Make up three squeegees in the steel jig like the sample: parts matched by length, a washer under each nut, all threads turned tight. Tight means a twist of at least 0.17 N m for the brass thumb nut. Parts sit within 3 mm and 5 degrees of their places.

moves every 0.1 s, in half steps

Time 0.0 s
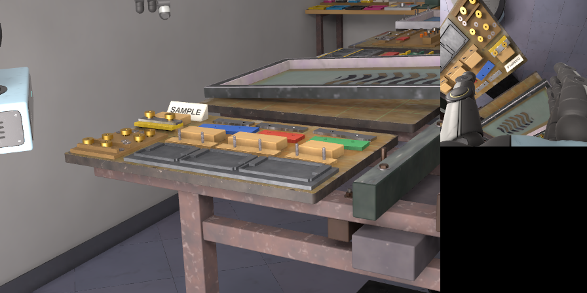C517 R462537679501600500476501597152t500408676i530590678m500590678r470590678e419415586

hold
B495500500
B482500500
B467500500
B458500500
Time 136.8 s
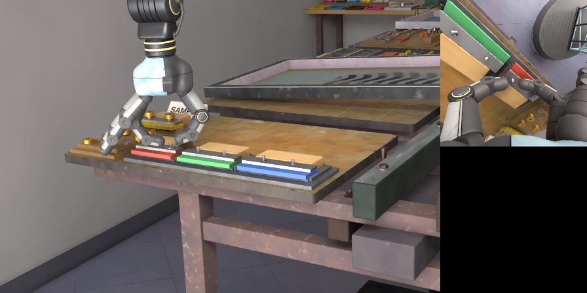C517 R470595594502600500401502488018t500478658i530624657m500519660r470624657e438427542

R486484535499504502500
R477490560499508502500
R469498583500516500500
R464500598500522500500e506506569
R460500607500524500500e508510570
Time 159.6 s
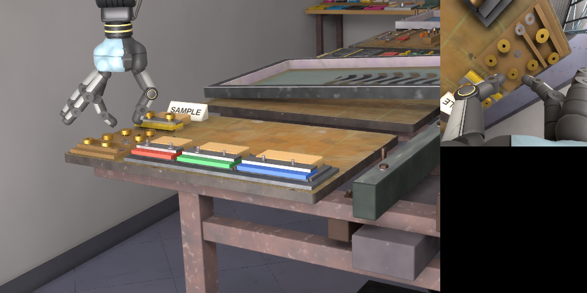C517 R442592641497600499403497475032t500471676i530623659m500526678r470625656e440432571

R500510500
R498512499
R498512499
R500512500
R500512500
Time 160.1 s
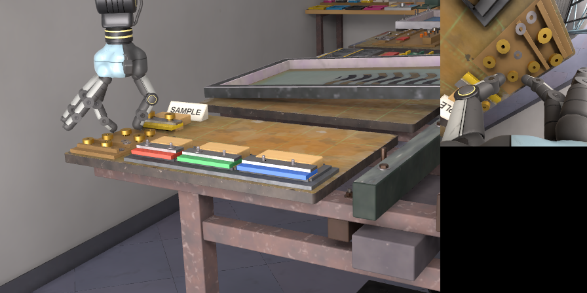C517 R442596642497600499403497475032t500471676i530623659m500526678r470625656e441434573

R500512500
R500510500
R501510498
hold
R498498499
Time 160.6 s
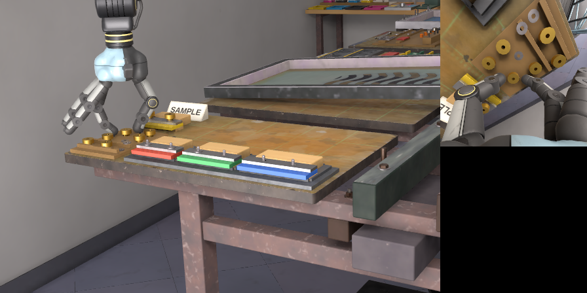C517 R442597642498600500403498475032t500471675i530623659m500526678r470625656e442434575

Rt500499501
R500500500
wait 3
Rt500503500i500502498m500497500
R501500498t500505500m500496500
Rt500505500m500496500
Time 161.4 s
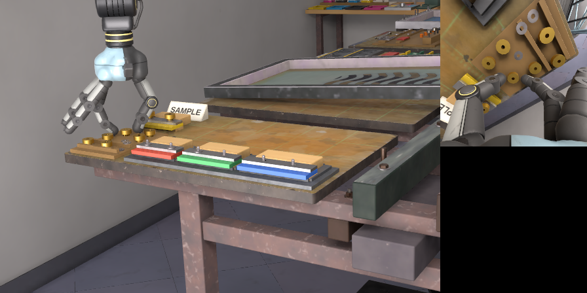C517 R442597642498600499403497475028t500473676i530623659m500524678r470625656e442434574

Rt500505500m500496500
Rt500505500m500496500
Rt500505500m500496500
Rt500502499i500502498m500498499r500499501
Rt500502499i500499501m500495498r500494505
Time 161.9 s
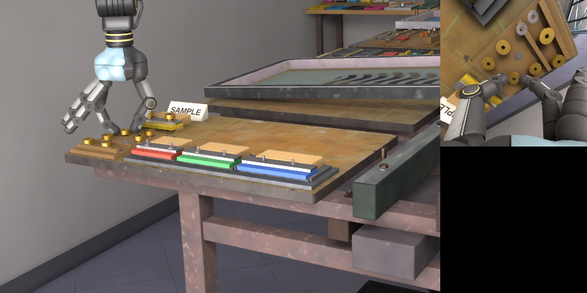C517 R442597641498600499403497475021t500477676i530622659m500521678r470625657e442434574

Ri500497503r500493506
Rt500504499i500496503m500494499r500492506
Ri500496503r500492506
Ri500496503r500493505
Ri500495504r500494504
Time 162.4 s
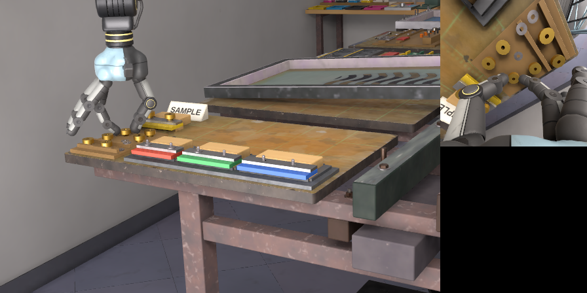C517 R442597641497600499403497475020t500478676i530617664m500521678r470614665e442434574

R500496500i500495504r500494504
R501488498
R502476496500498500500i500499500m500494498
R503468493500496500500i500501499
R505466485500492500500i500501499
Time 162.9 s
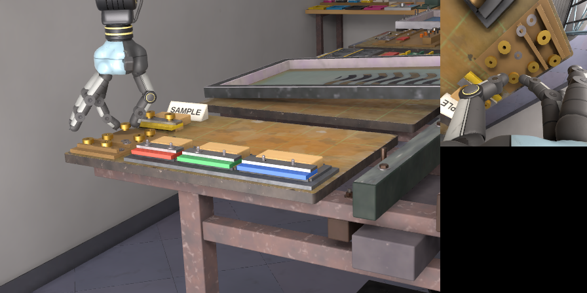C517 R442593641498600499404497473020t500478676i530612667m500521678r470608669e440432571

R509470476500490500500i500497502
R517474464500486500500
R521482450500480500500
R526490437500476500500
R530496430500472500500
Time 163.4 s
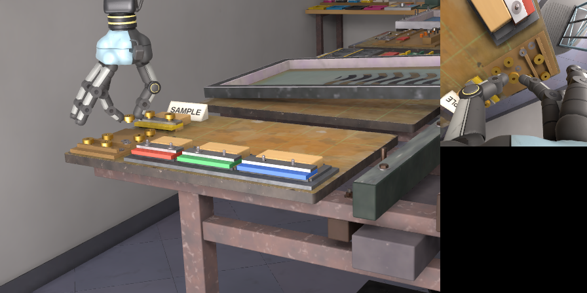C517 R447587630498600499409498459020t500478676i530609669m500521678r470608669e438428558

R531500426500470500500
R531500426500470500500
R530500430500472500500
R526500437500476500500
R521500448499482502500
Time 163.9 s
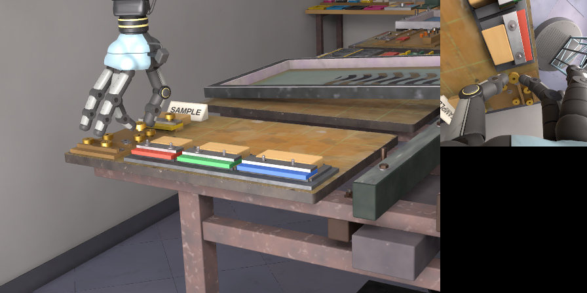C517 R455587611498600499423498436020t500478676i530609669m500521678r470608669e438428541

R518500456500488500500
R516502465498492499500
R509506476498494499500
R506506487
hold
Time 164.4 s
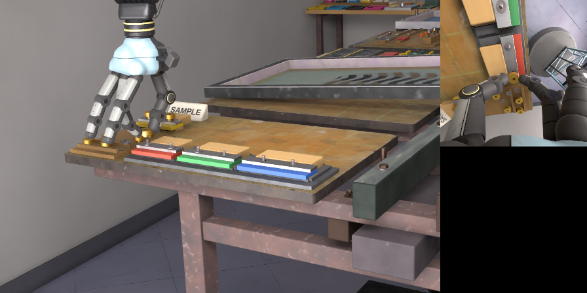C517 R458588603498600498428497430020t500478676i530609669m500521678r470608669e438428535

hold
hold
hold
hold
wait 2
R500502500
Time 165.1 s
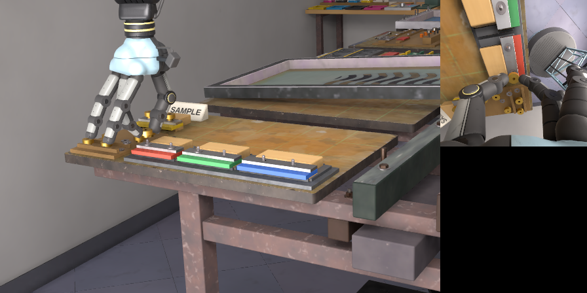C517 R458588602498600498428497431020t500478676i530609669m500521678r470608669e438428535

R500504500500498500500
R502504501
R503504499
R500506500
R498508499
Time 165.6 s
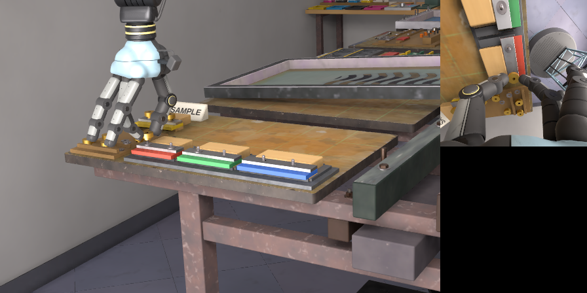C517 R458589602498600498429497430020t500478676i530609669m500521678r470608669e439429536

R498510499
R500510500
R500508500
hold
R500500500
hold
R500500500
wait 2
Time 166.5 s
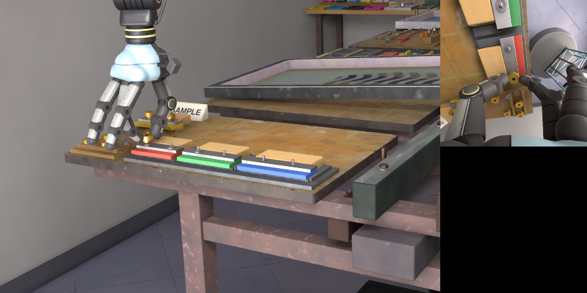C517 R458591602498600498429497430019t500478676i530609669m500521678r470608669e440430536

hold
R500500500500516500500
R500498500500534500500
R500498500500554500500
R500500500500572500500
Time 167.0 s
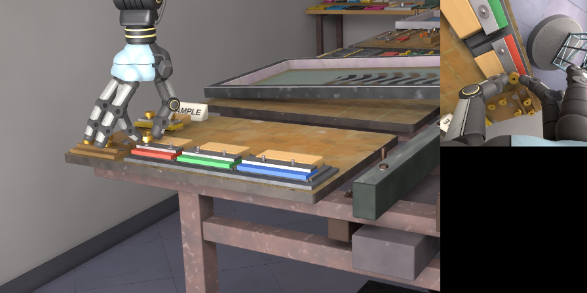C517 R458591602498600499411497455019t500478676i530609669m500520678r470608669e438428539

R501500498500590500500
R501500498500602500500
R500500500499608502500
R501498498499608502500
R501500498500608500500
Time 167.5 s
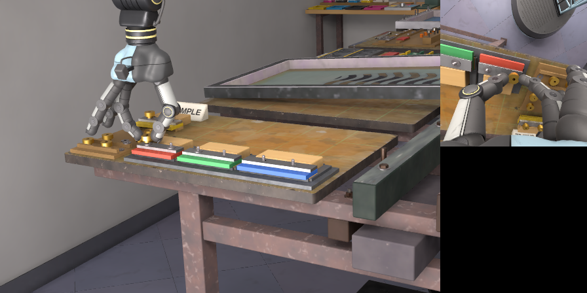C517 R458590602497600502412497547019t500478676i530609669m500521678r470608669e431423549

R500500500498608499500
R500500500497608501500
R500500500499606502500
R499498497500606500500
R499498497498604499500
